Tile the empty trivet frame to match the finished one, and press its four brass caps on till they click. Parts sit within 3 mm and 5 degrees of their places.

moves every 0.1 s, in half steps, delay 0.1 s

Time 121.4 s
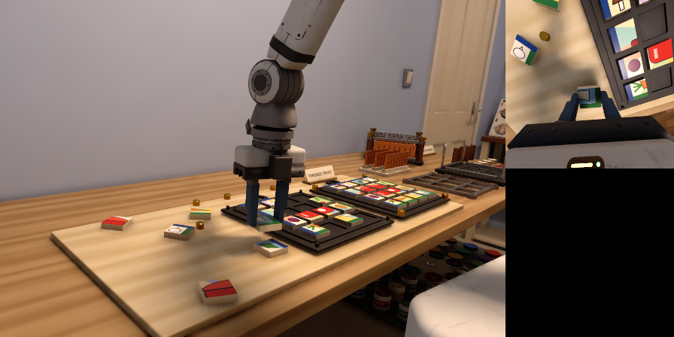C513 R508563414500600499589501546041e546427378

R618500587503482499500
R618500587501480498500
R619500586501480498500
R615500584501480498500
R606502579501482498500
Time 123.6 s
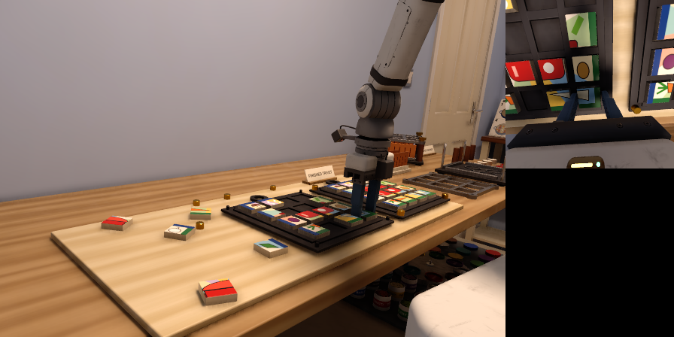C513 R558570450500600500573500569045e570432401

R498474495
R482470479500504500500
R463476455498506499507
R436484427500510500500
R418490406500512500500
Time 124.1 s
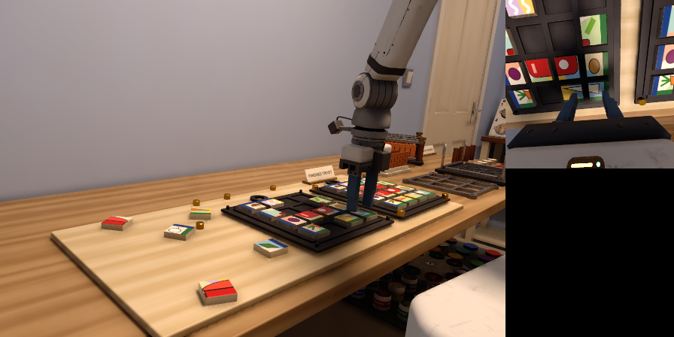C513 R553564444500600500574500567051e569428396

R408496394500514500500
R406500393499516502500
R408502394499516502500
R408500394497516501500
R406500391497514501500
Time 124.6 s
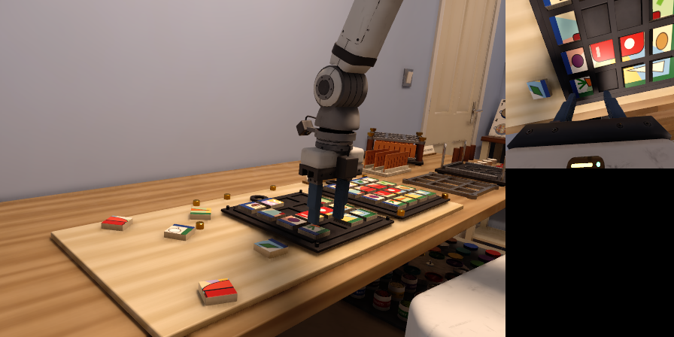C513 R531563418500600501582499557052e558423382

R406500391497514501500
R406500391499514502500
R406500393499516502500
R406500393499516502500
R408502394497514501500
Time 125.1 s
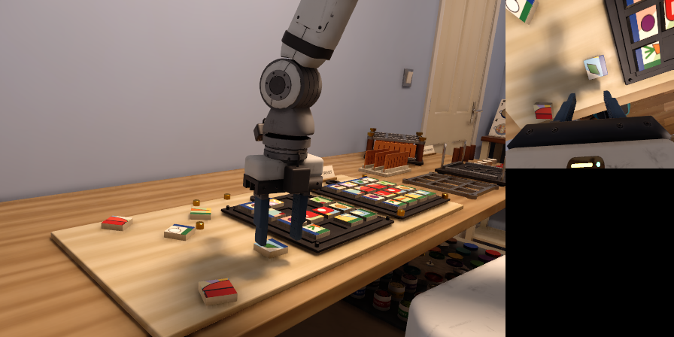C513 R507563392500600501589499545052e546423368

R415512403497512501500
R426522415497512501500
R447526439497510501500
R465522460
R482514483
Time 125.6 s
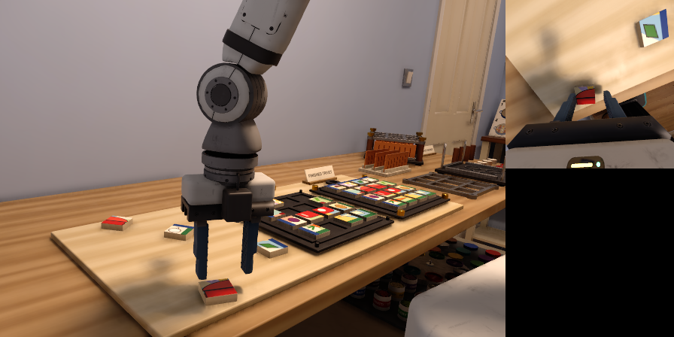C513 R490567372501600500593499536052e533426357

hold
hold
hold
hold
R502510501500502500500
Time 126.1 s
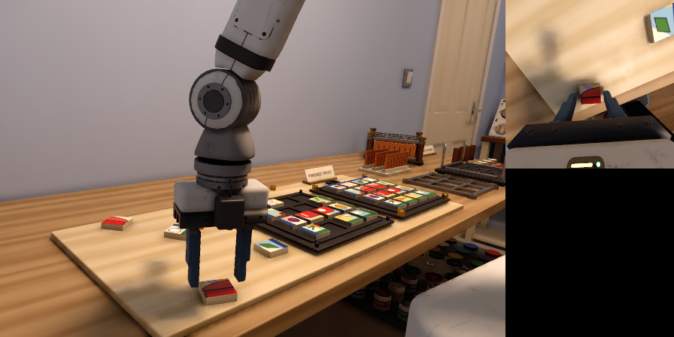C513 R488569370500600500593500536052e531428357

R504520501
R502522501
R500514500500500500480
R500506500
hold
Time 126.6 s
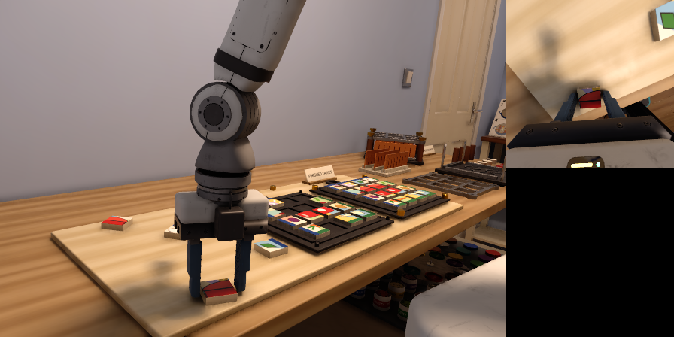C513 R489572371500600500594500535046e528430358

hold
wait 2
R500484500
R503468503
R509458524500496500500
R520460551500492500500
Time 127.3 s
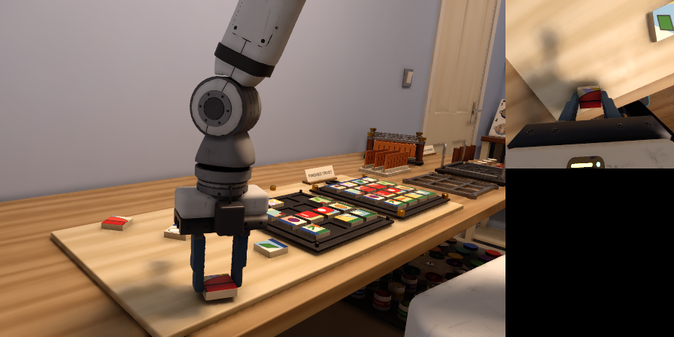C513 R489570371500600500593500535041e531428357

R529470586500488500500
R540480609502486501500
R547492622503484499500
R548498625503482499500
R547500626501482498500
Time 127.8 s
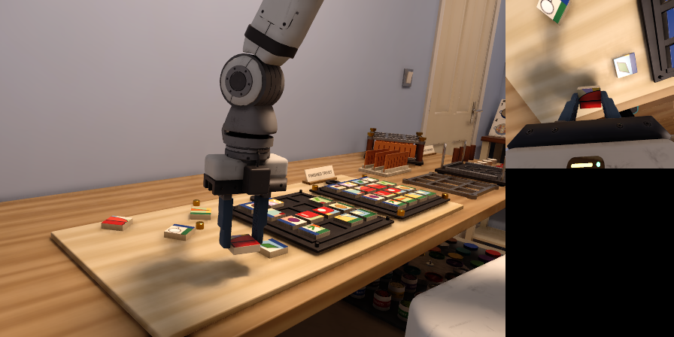C513 R497563392499600500589501545041e540425367

R547500626501482498500
R547500626503482499500
R546500624503482499500
R546500624503484499500
R546500624503484499500
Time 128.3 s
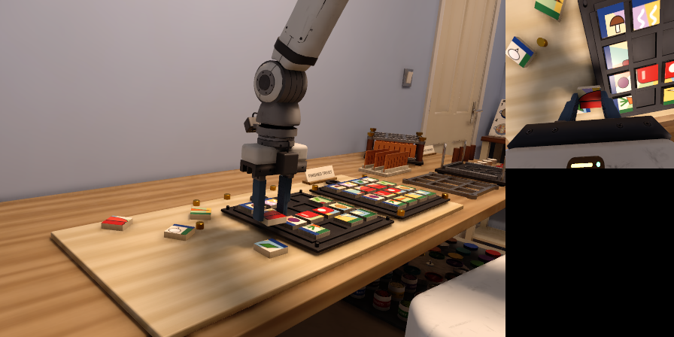C513 R508563422500600500581500558041e546429382

R543506614502484501500
R536510597500486500500
R526510571500490500500
R516510546501494498500
R508512520
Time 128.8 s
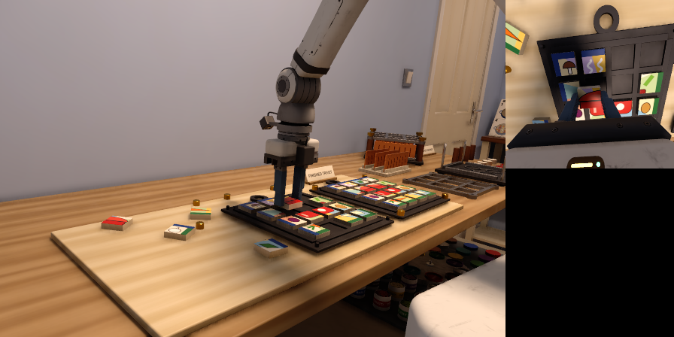C513 R518565448500600499574501567041e551435396

R502516505
R500518500502500501500
R498518499
R498512499
R500506500500500500510
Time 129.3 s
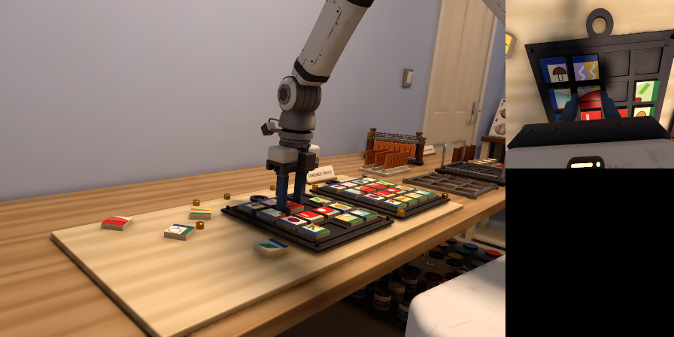C513 R519569451500600500573500568041e550438399

R500502500500500500504
hold
hold
hold
hold
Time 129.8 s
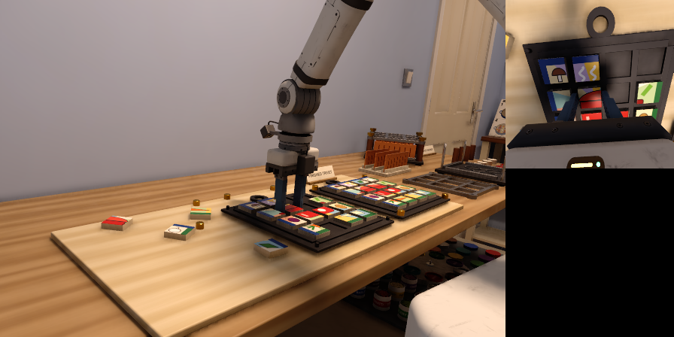C513 R519570451500600500573500568045e550439400

R500486500
R496474499500502500500
R476470496500510500500
R448476492500522500507
R408484489500536500500
R384490487499548502500
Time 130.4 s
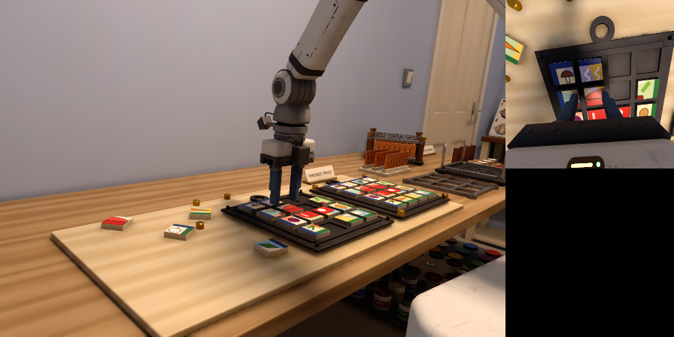C513 R514565450500600500578500563045e549437397

R370496485499552502500
R369500486499554502500
R380512486499548502500
R398522488499542502500
R427528492499530502500
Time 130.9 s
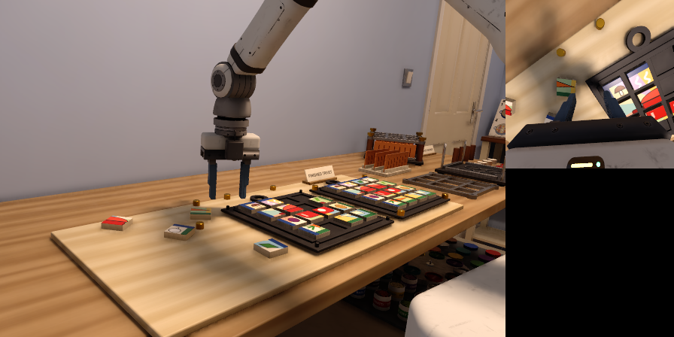C513 R484564447500600500597500525052e533446395

R453522494500520500500
R480512497500510500500
R494504500
hold
hold
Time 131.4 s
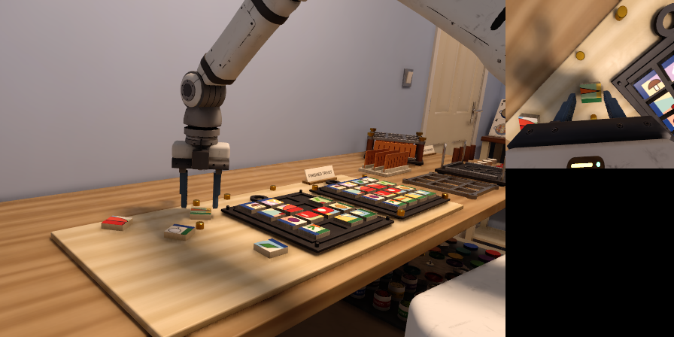C513 R473569446501600500600499509052e526453395

hold
R504508501
R506518502499502502500
R506520502
R502514501500502500480
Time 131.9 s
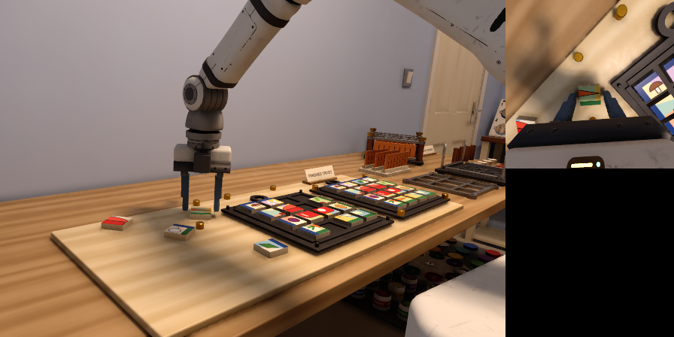C513 R474571447500600500600500509052e526453396

R500508500
hold
hold
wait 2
R500486500
R505470498500498500500
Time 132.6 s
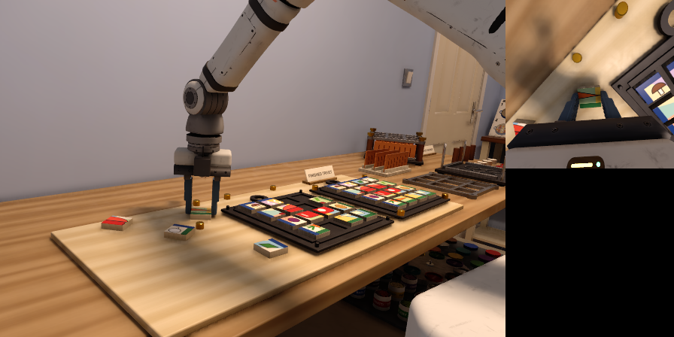C513 R474572447500600500600500508041e526454397

R528456493500492500500
R560456487500482500500
R596466478500472500500
R627482470500462500500
R641494464501458498500
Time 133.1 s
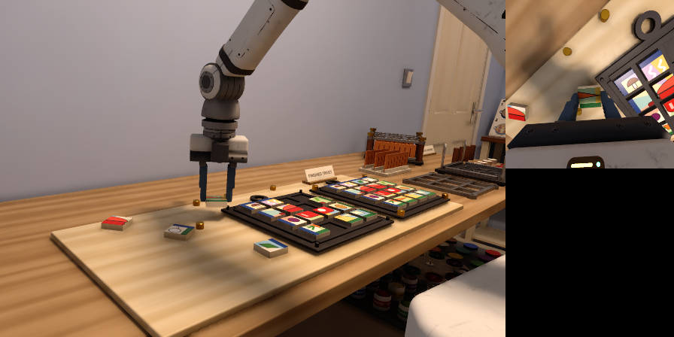C513 R484564444500600500598500519041e533444393

R645498466501456498500
R643500467501458498500
R643500467499458497500
R629504469499462497500
R611506473501466498500
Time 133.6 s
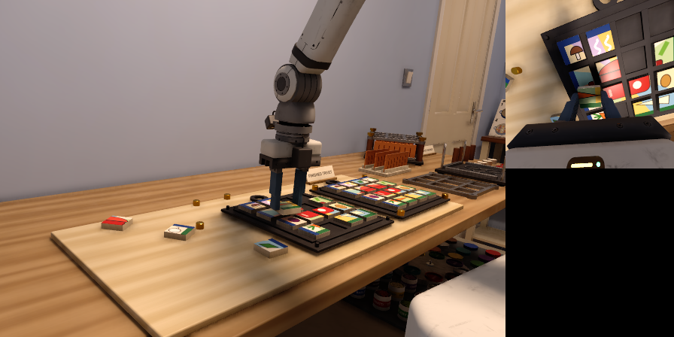C513 R519563435499600500585500553041e552430389

R581508481501476498500
R553508489501484498500
R523512495
R506518500
R500520500
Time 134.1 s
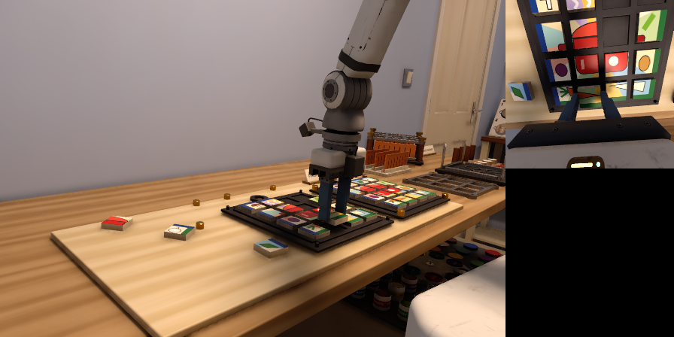C513 R538565431500600500573500569041e560426389

R500518500
R500512500
R500506500500500500510
R500502500500500500504
R500500500
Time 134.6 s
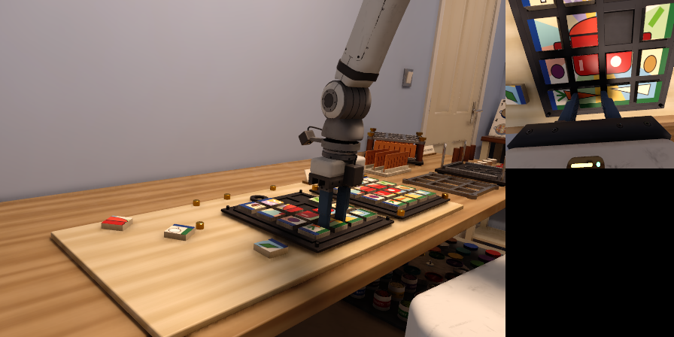C513 R538569431500600500573500568041e559428391

hold
hold
hold
R500486500
R497476497
R484472486
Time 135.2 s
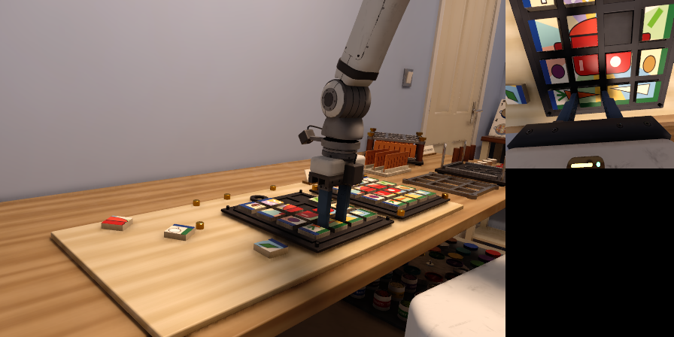C513 R538568431500600500573500568045e559428391

R466480471500500500507
R442486454500504500500
R425490440
R417496433499506502500
R417502433499506502500
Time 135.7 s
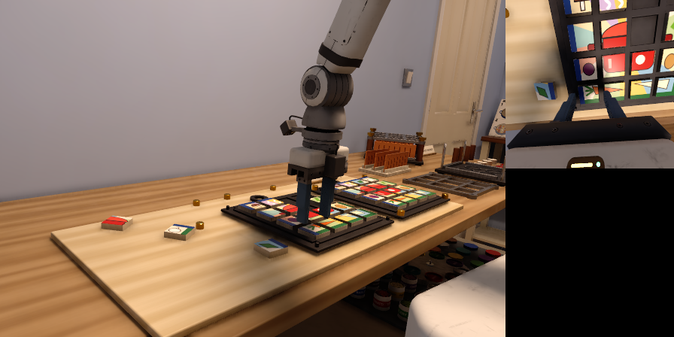C513 R525564421501600500574499567052e555425383

R424514440
R432524447497504501500
R452526462
R470520477
R487510489
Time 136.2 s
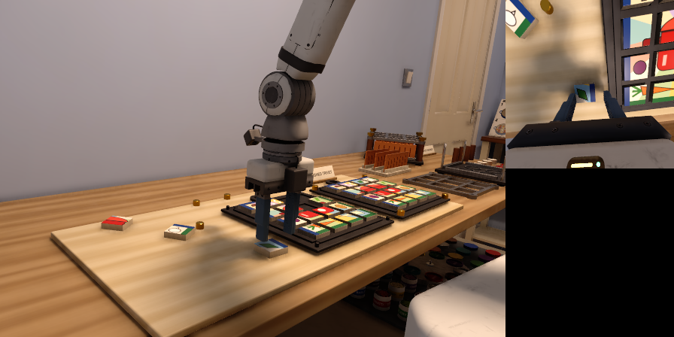C513 R509568408500600500577500564052e544427378

hold
hold
hold
hold
R500510500500502500500
R500520500
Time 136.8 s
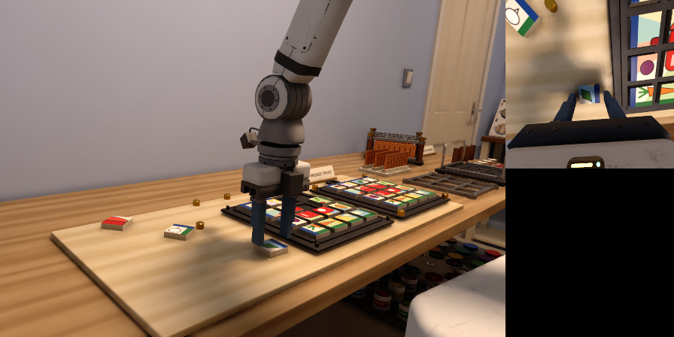C513 R508569408500600499577501564052e542428378

R500522500500502500500
R498514499502502501480
R500506500
R500502500500500500500
hold
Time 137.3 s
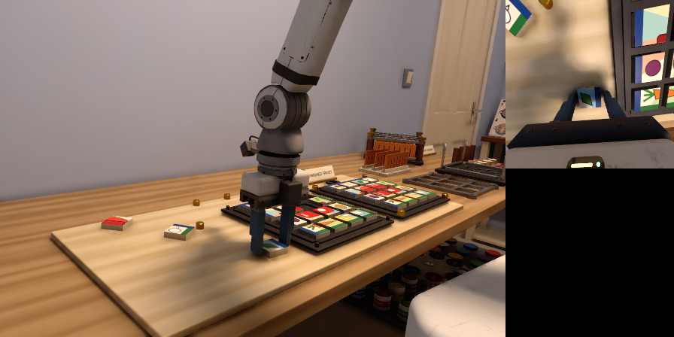C513 R508572407500600500578500563048e540430379

hold
hold
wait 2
R500484500
R501468503500496500500
R505458521501484498500
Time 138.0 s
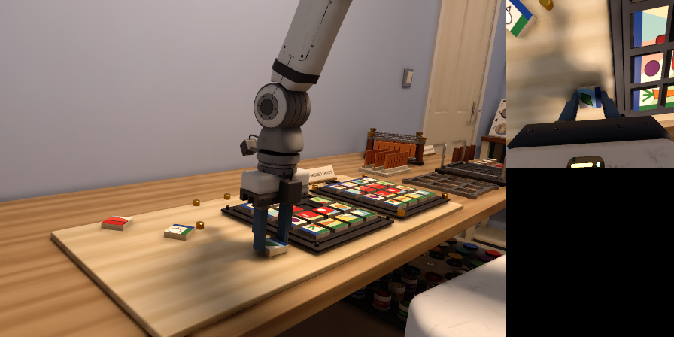C513 R508571408500600500578500563041e540430379

R510462546501466498500
R513470579500442500500
R518480601500424500500
R522490613503416499500
R521496615503414499500
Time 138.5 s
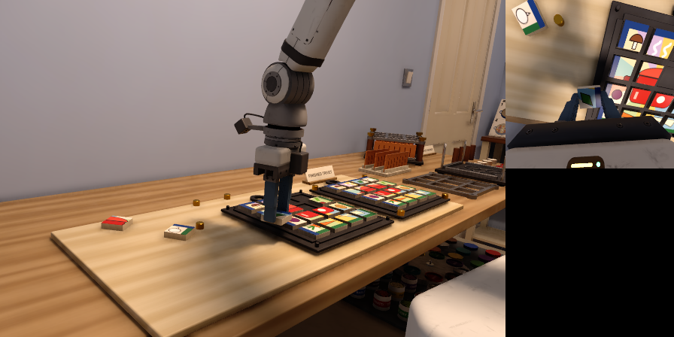C513 R511563424500600499544501590041e547428382

R522500613503414499500
R522500613503414499500
R522500613503414499500
R521500611501416498500
R518506601500422500500
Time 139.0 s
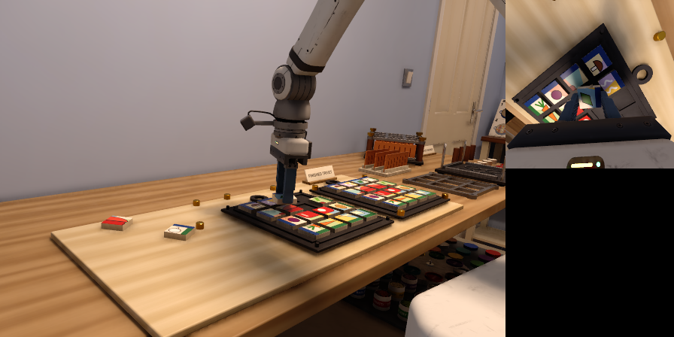C513 R517563453500600500472500596041e550436396

R516510588502432501500
R512510563502450501500
R507510541503468499500
R502512518
R501518504500494500500
